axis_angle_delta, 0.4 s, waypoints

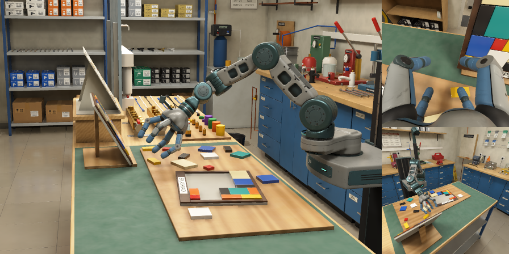R 749 -104 96, 73 17 -66, -31 -78 -54, 94, tips 0 -57 157, 57 0 158, 0 56 157, -57 0 157. Base. Camera 1061 1698 563, -24 -95 -22, -97 24 1

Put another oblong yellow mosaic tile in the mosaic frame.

position: 0.5 -4.1 -1.1; rotation: -0.17 -0.08 0.98 2.4; gripper: 9.5; thumb: 0.0 -0.1 0.1; index: 0.0 0.0 0.0; middle: 0.0 0.0 0.0; ring: 0.0 0.0 0.0
base: 0.0 0.0 0.0
